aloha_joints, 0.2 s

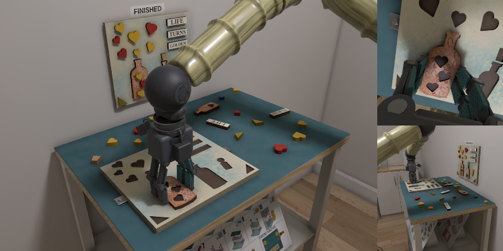R joints 120 4 69 104 -63 -67 -84, 572 227 32, 0 0 -100, -12 -99 0, 57. Torso joints 462. Base. Camera 157 582 477, 63 -62 -47, -71 -70 -2
[2.093, 0.062, 1.198, 1.810, -1.106, -1.162, -1.471, 0.51, 0.462, 0.000, 0.000, 0.000]

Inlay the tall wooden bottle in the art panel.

[2.093, 0.062, 1.197, 1.811, -1.108, -1.160, -1.471, 0.60, 0.462, 0.000, 0.000, 0.000]
